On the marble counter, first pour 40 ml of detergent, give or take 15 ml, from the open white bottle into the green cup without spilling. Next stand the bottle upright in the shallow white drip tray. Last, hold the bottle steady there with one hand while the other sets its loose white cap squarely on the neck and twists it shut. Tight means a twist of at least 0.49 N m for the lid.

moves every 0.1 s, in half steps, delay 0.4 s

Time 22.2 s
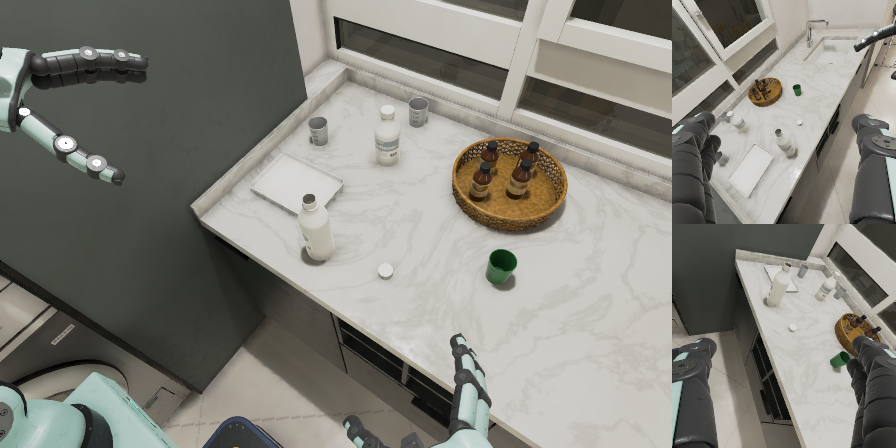C555 R508649282480558579584469544152t500408677i515590678m485590678e460559187 L411593364584553512501521402152t500592677i515409678m485409678e314559276

hold
R496504511497498497500t500504500i500497500m500497500
R490512526492494493500t500507500i500493500m500493500
R479524548487490490500t500510500i500490500m500490500
R472534566481488488500t500510500i500490500m500490500
R464542578480492486500t500509500i500490500m500490500
R460546583480498486500t500507500i500490500m500490500
R457546580483504489500t500506499i500490499m500490499
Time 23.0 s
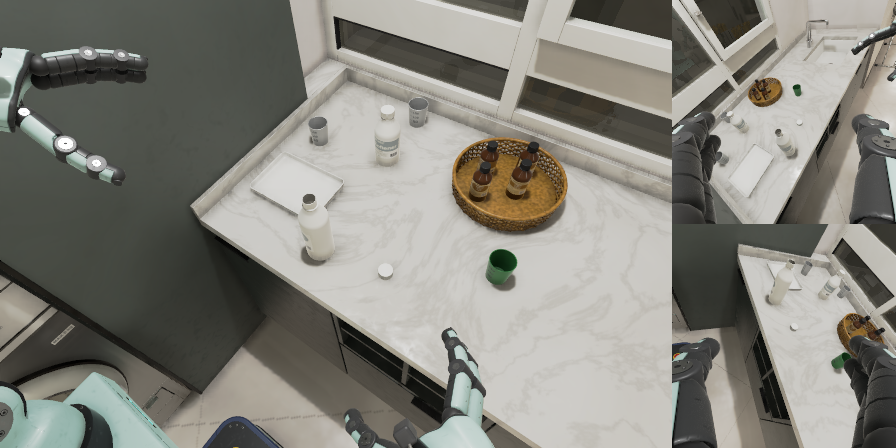C555 R506651286480562576582468548148t500414677i515585679m485585679e461559187 L411593364584553512501521402152t500592677i515409678m485409678e314559276

R459544576488510491500t500506499i500490499m500490499
R461542571491514494500t500506500i500490500m500490500
R465538561495518496500t500507500i500496500m500496500
R469536556499518497500t500508500i500496500m500496500
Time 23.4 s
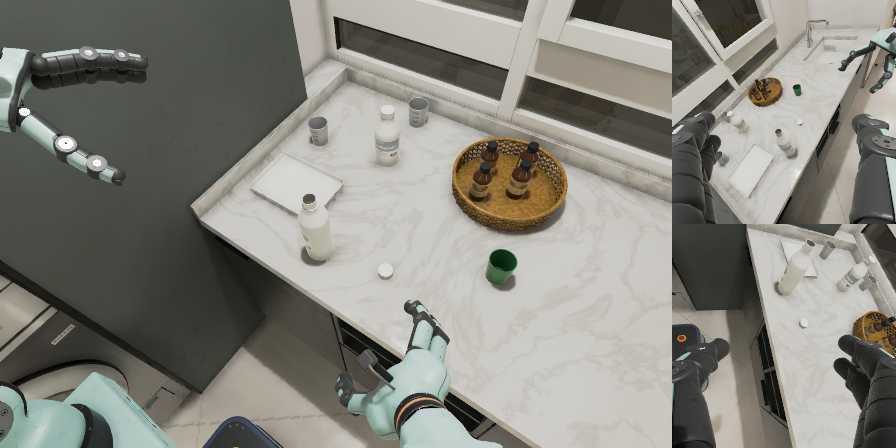C555 R499661302482574565577469556125t500425677i515572679m485572679e469560194 L411593364584553512501521402152t500592677i515409678m485409678e314559276

R469534550500518500500t500500501i500496500m500496500
R473532547504520501500t500497500i500499500m500499500
R474528543506520502500t500499500
R476528540506518502500t500506499i500501500
